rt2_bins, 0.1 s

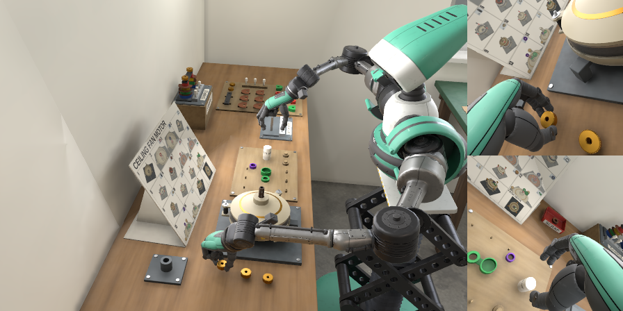R 443 -208 150, 0 1 -100, 100 1 0, 51, tips 15 14 124, 23 80 125, 6 80 125, -10 40 66, -22 39 60. L 553 371 24, 0 0 -100, -70 71 0, 20, tips 15 -29 124, 24 -64 126, 6 -64 125, -10 -40 61, -21 -40 55. Base. Camera 455 1283 926, 7 -85 -52, -99 -10 3

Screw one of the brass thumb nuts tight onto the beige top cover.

0 128 128 128 128 128 128 119 128 128 128 128 128 128 128 128 128 128 128 128 128 128 128 128 128 143 128 128 144 241 128 127 128 128 129 128 127 129 128 128 128 127 128 128 127 128 128 128
